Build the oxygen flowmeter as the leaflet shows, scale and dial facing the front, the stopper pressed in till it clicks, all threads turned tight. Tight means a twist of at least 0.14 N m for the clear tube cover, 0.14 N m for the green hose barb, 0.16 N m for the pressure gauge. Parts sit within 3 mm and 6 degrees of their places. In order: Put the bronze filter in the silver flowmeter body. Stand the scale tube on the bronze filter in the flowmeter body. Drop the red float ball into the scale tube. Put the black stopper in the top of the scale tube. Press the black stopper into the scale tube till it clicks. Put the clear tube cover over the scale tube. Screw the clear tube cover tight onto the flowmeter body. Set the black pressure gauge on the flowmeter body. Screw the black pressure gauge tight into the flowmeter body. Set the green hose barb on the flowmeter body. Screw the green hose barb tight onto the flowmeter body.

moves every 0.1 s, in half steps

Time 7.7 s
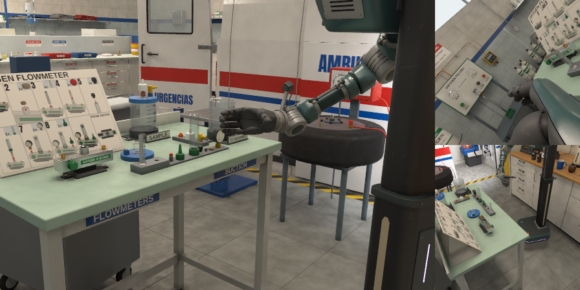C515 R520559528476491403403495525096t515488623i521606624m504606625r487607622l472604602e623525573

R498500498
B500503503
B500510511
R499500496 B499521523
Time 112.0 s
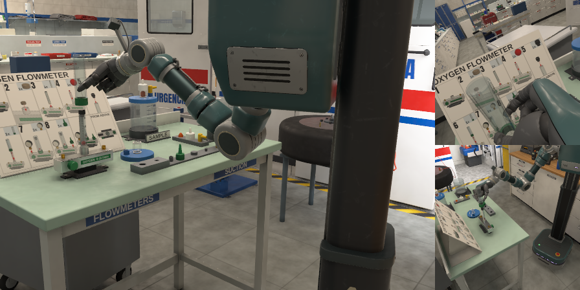C515 R409543546419556484479499598014t515526624i516566625m506545563r490543556l478542551e515564497

hold
hold
R500510498498500498500
R500522498
R500532498
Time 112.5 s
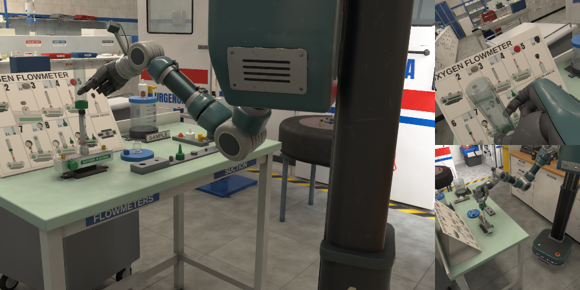C515 R409546546420557483479500598014t515526624i516566625m506545563r490543556l478542551e515565496

R500538498
R502552498
R503568496
R503576496e524514486
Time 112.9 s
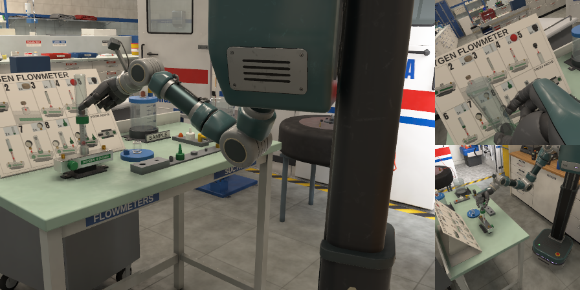C515 R409557546420557483479500598014t515526624i516566625m506545563r490543556l478542551e518567493

R501576496e522512487
R502566498500500500500e516510486
R500552498
R502530498
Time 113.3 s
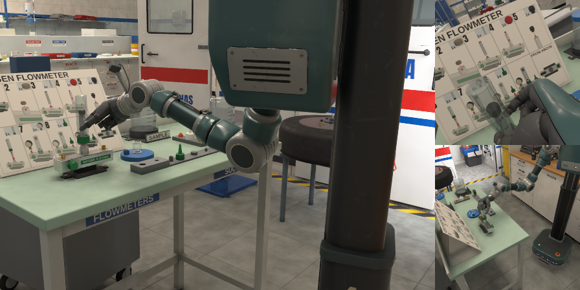C515 R409570546420557483479500598014t515526624i516566625m506545563r490543556l478542551e521570490

hold
hold
hold
R501506496
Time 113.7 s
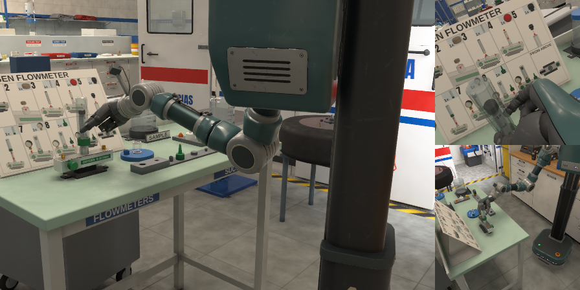C515 R409571546420557483479500598014t515526624i516566625m506545563r490543556l478542551e522570489

R501512496
R501518496
R500516498
R500516498
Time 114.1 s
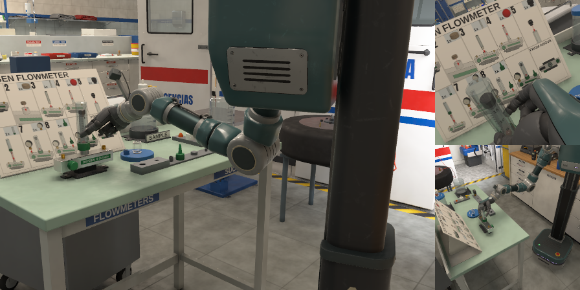C515 R409575546420557483479500598014t515526624i516566625m506545563r490543556l478542551e522570488

R500514498
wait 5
Rt501506499i500494499
Rt499500500i500499500
Rt500499500i500501500
Rt500498500i500502500
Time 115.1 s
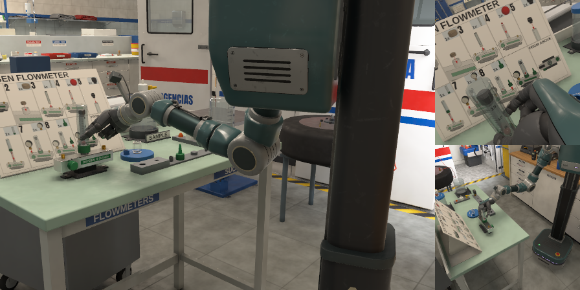C515 R409576546420557483479500598017t515524624i515567626m506545563r490543556l478542551e522571488

Rt500498500i500502500
Rt500498500i500503500
Rt500498500m500500501
R503498496t500499500i500503500m500499505r500499502l500499501
Rm500498507r500498506l501498505
Rm500498508r500498504l500498504
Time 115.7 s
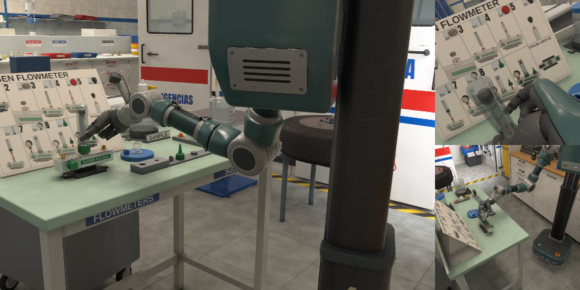C515 R409576546420557483479500598021t515522624i515571626m506544567r490542558l478540552e522571488

R512496490m500500506r500498506
R530494474502500500500r500499505l501499503
R539494482r500499505l501499503
R531494511m500500501r500500502
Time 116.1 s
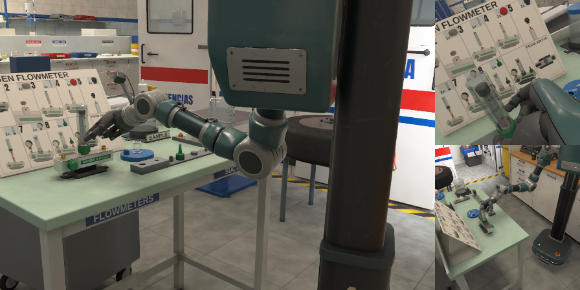C515 R414576544420557484479499598023t515522624i515576626m506544573r490540565l479539557e527572486

R509496536i500494499m500500501r500500501l500500502
R485500546i500498499
R459500530
R433498502i500501500
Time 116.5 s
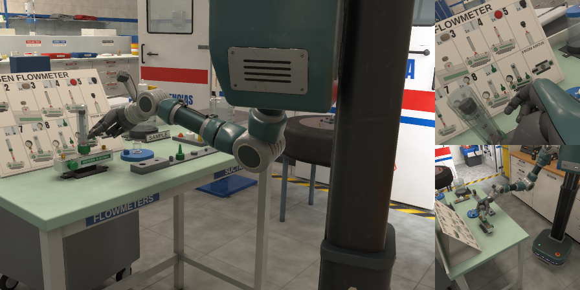C515 R412576552420557483479499598023t512519624i515571625m506544574r490540566l479538559e524569491

R429496473t503503500
R438504454t509510501
R471504453t509514500
R507500444
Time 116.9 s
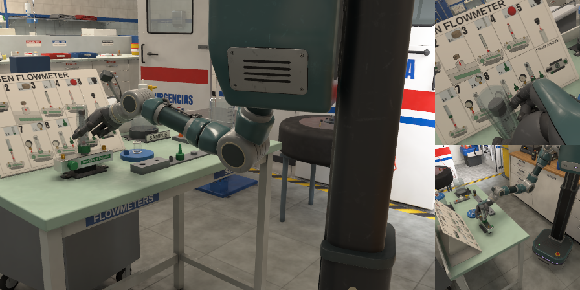C515 R404575548420557484480499598023t515520625i515572625m506546572r490540566l479539559e516569488

R533500446t502505499m500497502
R558502464t499500500m500497503e564514490
R562502502t498498500m500497501
R553502535t498497500i500488499m500499500
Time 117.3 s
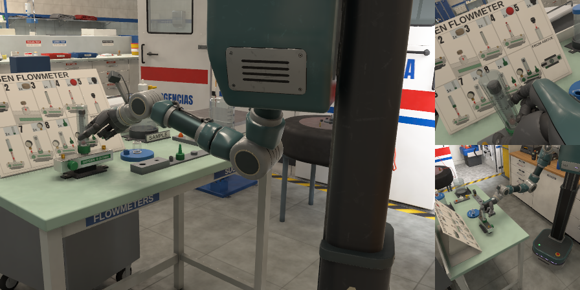C515 R411575542420557483479498598025t516524624i515584626m506543575r490540566l479539559e525572486

R526500544i500484499m500500499
R491498545
R457500528i500499500
R429500501i500502500
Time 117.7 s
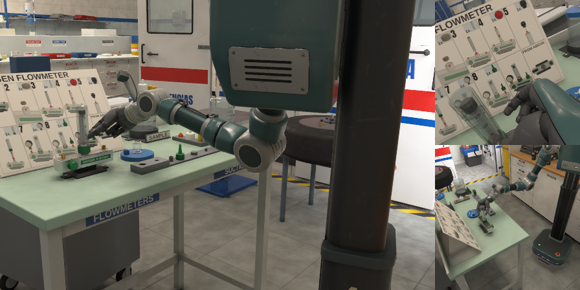C515 R412575551420557483479499598022t513519624i515569625m506543574r490540566l479539559e524569492

R429498475
R442504459t506512500
R479502454t505513500
R511500443t502508500m500499501
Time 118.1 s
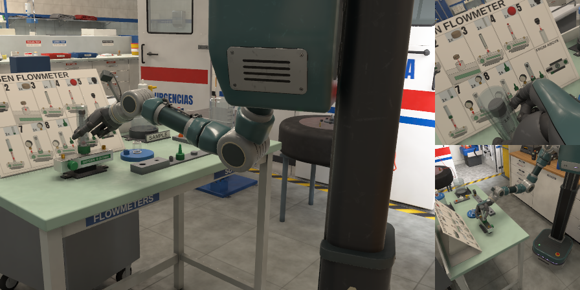C515 R404575548420557484480499598024t515520624i515572625m506546574r490540566l479539559e517569488

R535500447t502506500m500497501
R560502463m500496500
R562500502t499498500m500497500
R551502534t499497500i500488499
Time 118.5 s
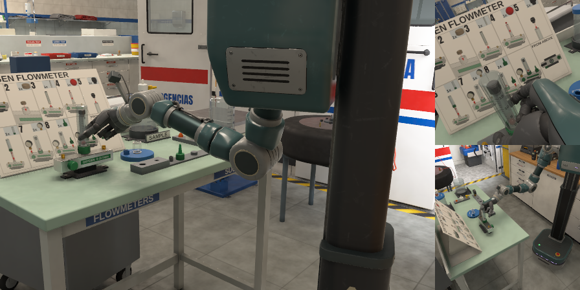C515 R411575542420557483479499598023t516525624i515584626m506544575r490540566l479539559e525572485

R526500544t499497500i500484499m500500499e518484539
R493500545t499498500
R459500528i499499500
R429500501i499502500
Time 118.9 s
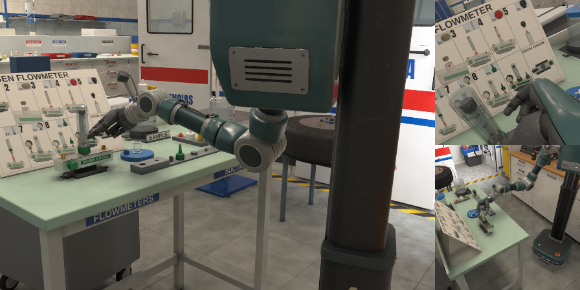C515 R412576551420557483479499598021t513520624i515569625m506543574r490540566l479539559e524569492

R429498475
R442504459t507512500i500502500
R479502454t506513499
R511498443
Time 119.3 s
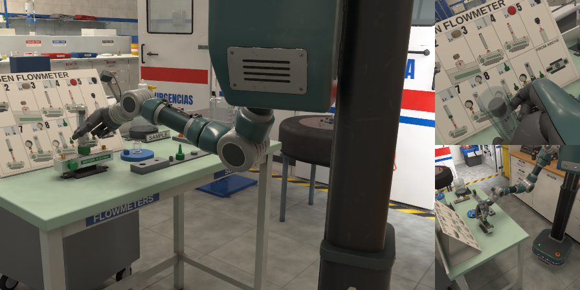C515 R403575548420557484480499598023t515521624i515572625m506546573r490540566l479539559e517569489

R535500447t502505500m500497502
R560500463t500501500m500497502
R562500502t499498500m500497500
R551502534t498497500i500488499
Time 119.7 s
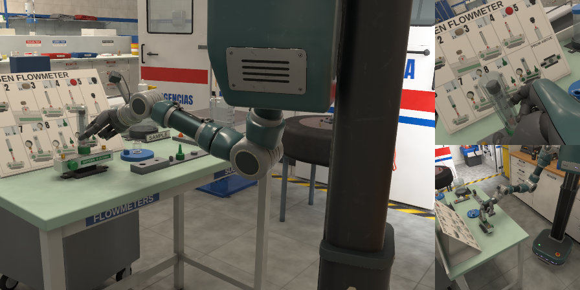C515 R411575542420557483479499598024t517524624i515584626m506544575r490540566l479539559e525572485

R524500544i500484499m500500499
R493498545
R459500530i500499500
R431500504i500502500e437484513
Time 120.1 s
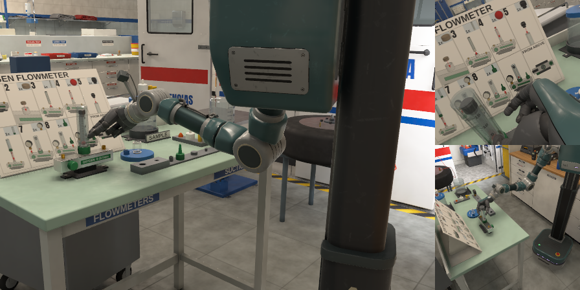C515 R412575551420557483479499598022t513520624i515569625m506543574r490540566l479539559e524569491

R429498475
R440504456t507511501
R475504452t507514500
R509500443m500499501
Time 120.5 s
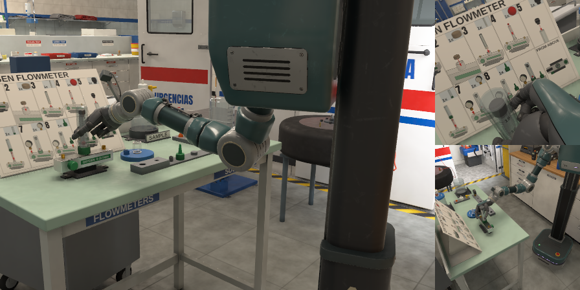C515 R403575548420557484480499598024t515520625i515572625m506547574r490540566l479539559e517569489

R536502447m500497502
R562504463t500501500m500495498
R563502500t498498500m500497500
R552502532t498497500i500489499
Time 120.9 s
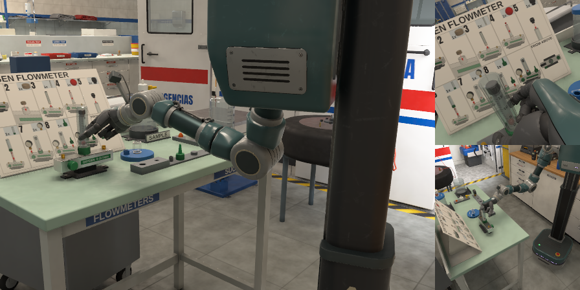C515 R411575542420557483479499598024t517524624i515583626m506543574r490540566l479539559e525572486

R524500544i500485499
R491500545
R457500530i500499500
R431498502
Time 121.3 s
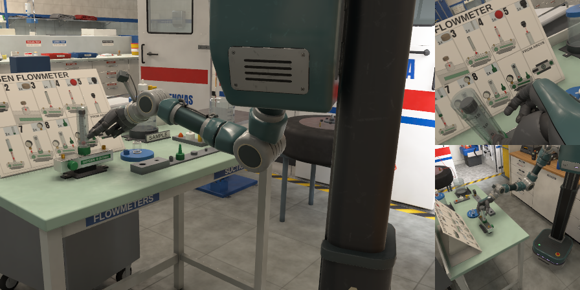C515 R412576551420557483479499598022t513519624i515570625m506543574r490540566l479539559e524569491

R429498475i500502500
R442504457t507512500
R477502454t506513500
R511498443t503508499m500499501e519518469
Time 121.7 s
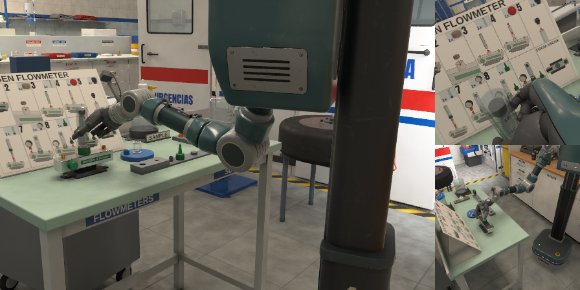C515 R403575548420557484480499598024t515520624i515572625m506546574r490540566l479539559e516569488

R537500445m500498500
R562502463t500502500m500497499
R563500498t499498500m500497500
R551502534t498497501i500488500m500498499
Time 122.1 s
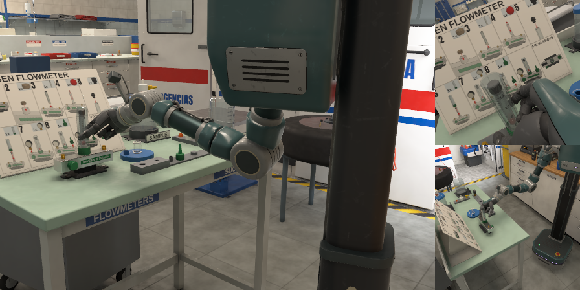C515 R410575541420557483478499598025t517525624i516585626m506544575r490540566l479539559e525572486

R529500547t498497500i499483499m500499499
R497498546i500489499
R467500527i500498499
R453500501i500502500
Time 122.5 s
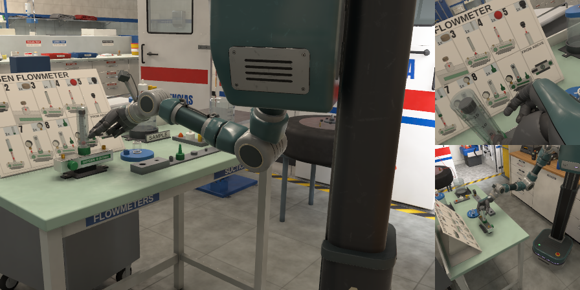C515 R412576551420557483479499598019t514521624i515568625m506543574r490540566l479539559e525569491

R462498484
R470504483t506503501
Rt510503502
Rt513503502
